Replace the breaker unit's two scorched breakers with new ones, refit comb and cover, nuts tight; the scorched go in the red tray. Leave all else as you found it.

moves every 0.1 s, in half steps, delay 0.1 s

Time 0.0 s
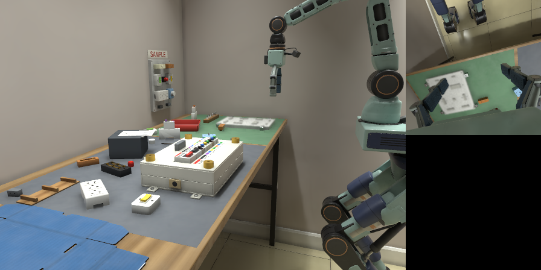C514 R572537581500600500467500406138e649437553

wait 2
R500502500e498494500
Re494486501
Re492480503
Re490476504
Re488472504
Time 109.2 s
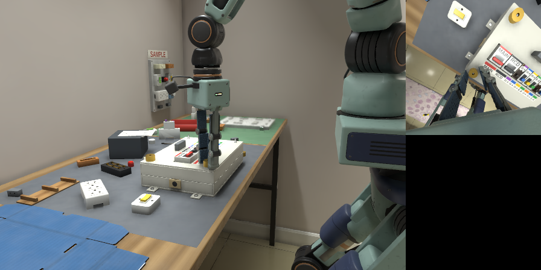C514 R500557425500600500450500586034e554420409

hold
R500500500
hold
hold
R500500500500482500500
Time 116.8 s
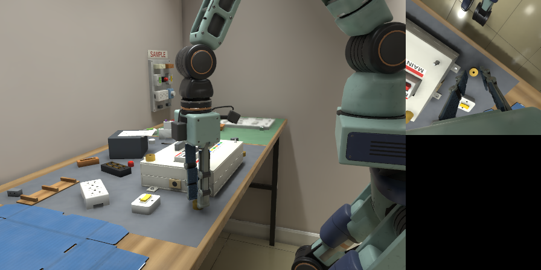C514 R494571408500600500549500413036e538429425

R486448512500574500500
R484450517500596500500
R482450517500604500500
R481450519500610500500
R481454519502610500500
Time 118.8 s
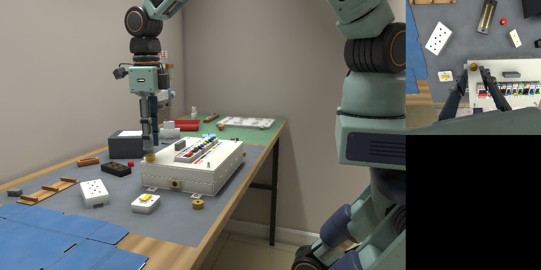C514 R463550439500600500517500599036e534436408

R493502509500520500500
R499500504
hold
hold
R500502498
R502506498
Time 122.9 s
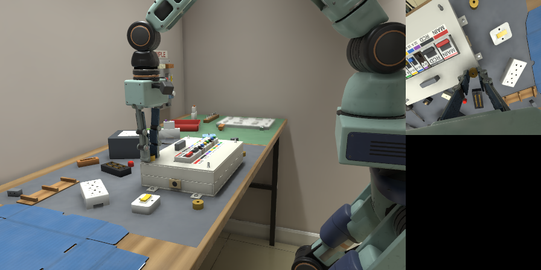C514 R462557440499600500460500408023e532434434

R502502498500390498500e500504526
R502502498500388498500
R501502496500388498500
R501504496498388500500
R501504496498388500500
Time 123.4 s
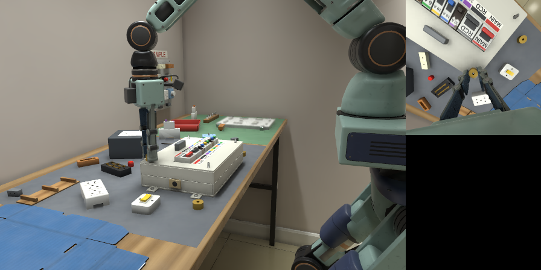C514 R462557440500600501560501420023e532435443

R501504496498390500500
R501504496498390498500
R501504496498388498500
R501504496498388500500
R501504496498390500500
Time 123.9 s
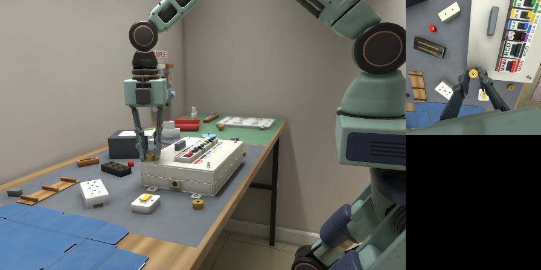C514 R462557440500600501599500512023e533437452

R501504496498388498500
R499504496498390498500
R499504496498388500500
R499504494498388500500
R499504494498394500500
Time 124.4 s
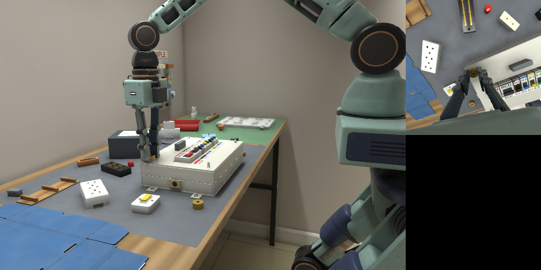C514 R462557440500600501538499592023e533441462

R499504494498412500500
R499504494498432498500
R499504494498462498500
hold
hold
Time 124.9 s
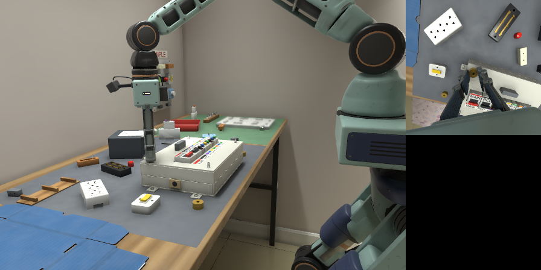C514 R462557441500600501477499597023e533445469

R499504494498502500510
hold
hold
hold
R500500502500506500500
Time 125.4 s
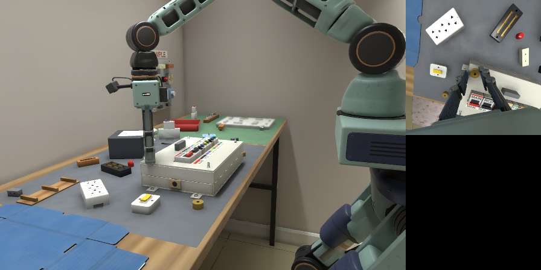C514 R462557439500600501478500597034e533445469

R500500502500532500500
R500500500500564500500
R500500500500590500500
R500500500500608500500
R500500500500616498500
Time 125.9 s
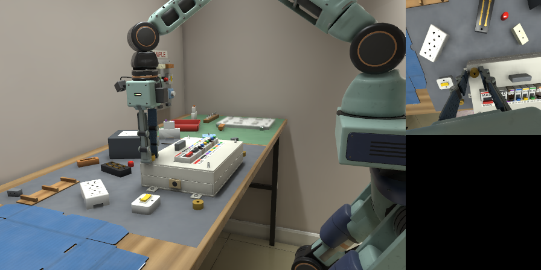C514 R462557440500600500531500595034e533442465

R502500500500618498500
R500500500502616500500
R500500500502618500500
R500500500502618500500
R500500502500620500500
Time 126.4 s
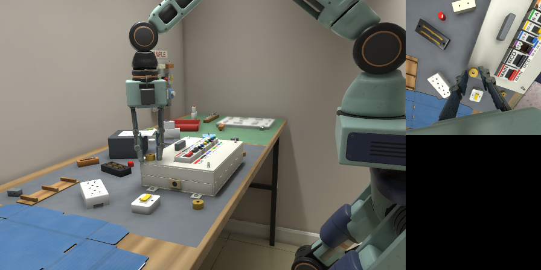C514 R462557439500600500599500515034e533438455

R500500500500616500500
R500500502500616498500
R500500500500618498500
R500500500502616500500
R500500500502616500500
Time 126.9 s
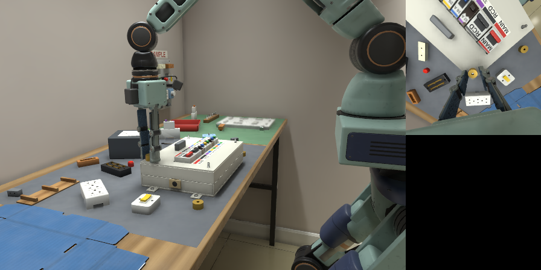C514 R462557439500600500566500425034e532435445

R500500500500616500500
R500500502500620500500
R502500500502618500500
R500500500502616500500
R500500500500618500500
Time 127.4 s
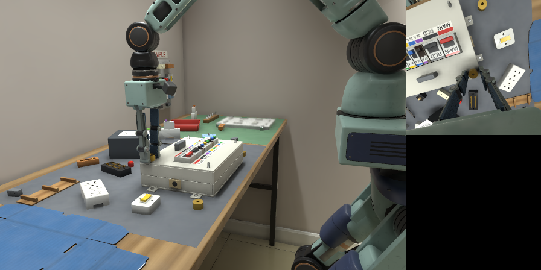C514 R462557439500600500452500412034e532434434

R500500502500616500500
R502500500500616500500
R500500500500616500500
R500500502502616500500
R500500500502618500500
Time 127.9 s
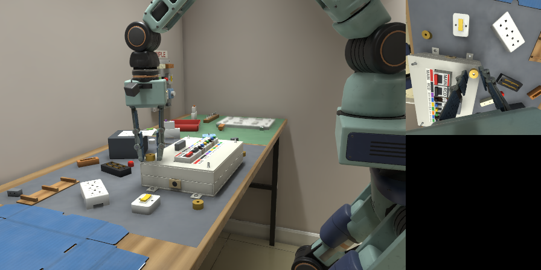C514 R463557439500600500400500492034e531435424

R500500498500616502500
R500500500500618502500
R500500502500612500500
R500500500500596500500
R500500500502572500478
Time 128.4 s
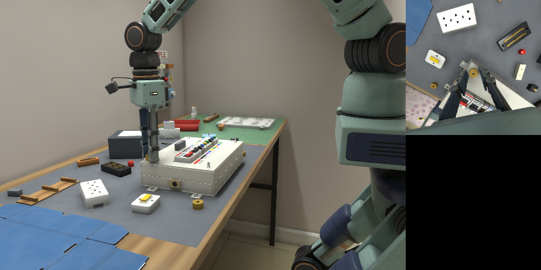C514 R463557439500600500448500585034e530438414

R500500500502540500500
hold
hold
hold
hold
